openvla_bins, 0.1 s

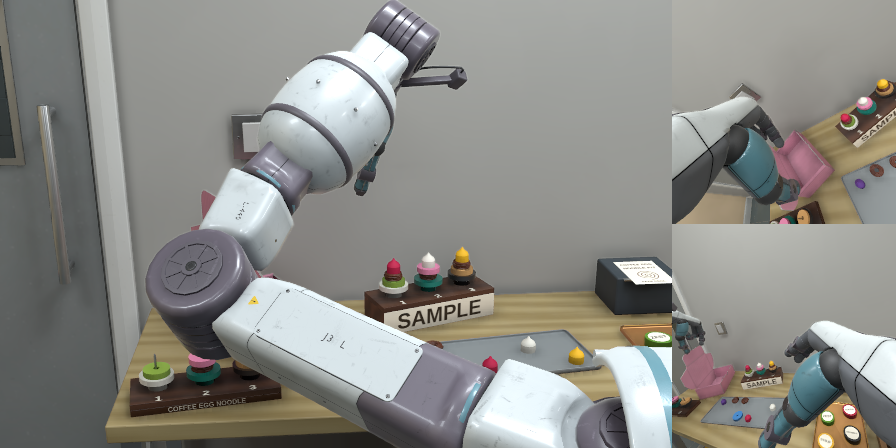R 536 -23 1177, -76 57 33, -8 -57 82, 119, tips 21 -14 152, 30 130 154, 6 130 155. L 28 -76 1313, -21 94 27, 29 32 -90, 37, tips 22 -19 153, 22 -98 155, 9 -54 93. Base. Camera 660, -2 -95 -31

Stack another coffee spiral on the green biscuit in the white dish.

128 128 128 128 128 128 255 128 128 128 128 128 128 128 128 128 140 131 134 126 138 135 82 127 124 128 128 132 128 128 128 126 128 128 128
